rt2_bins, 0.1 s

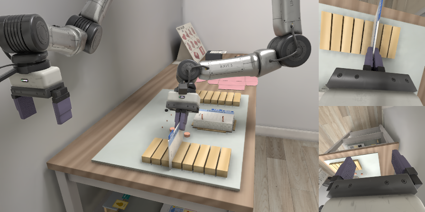R 580 -222 1005, 0 0 -100, 0 -100 0, 94. L 310 12 862, 58 0 -82, -1 -100 0, 3. Base. Camera 949 199 1224, -85 -34 -40, -34 94 -6

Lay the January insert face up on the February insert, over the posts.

0 128 128 128 128 128 128 0 128 128 137 128 128 128 255 128 128 128
